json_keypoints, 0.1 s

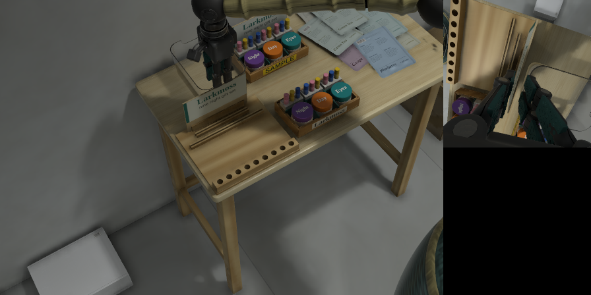R 814 225 167, -1 0 -100, 99 16 -1, 19. Camera -191 521 1324, 56 -16 -81, -35 -93 -6
{"arm": {"points": [814.9, 225.4, 286.8, 795.0, 222.0, 166.9, 833.0, 228.4, 166.6]}}

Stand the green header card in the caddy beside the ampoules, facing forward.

{"arm": {"points": [815.6, 226.2, 283.7, 796.9, 223.2, 163.7, 834.9, 230.0, 163.8]}}
